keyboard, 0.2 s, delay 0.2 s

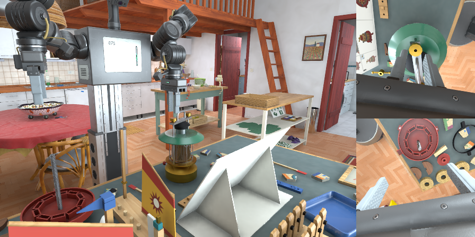R -385 90 617, 0 100 0, 44 0 -90, 110. L -19 176 859, 0 100 0, -60 0 80, 30. Base. Camera 490, 0 24 97, 100 0 0

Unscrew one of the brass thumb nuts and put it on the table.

R> d1 L> f1 s1 e23 x1
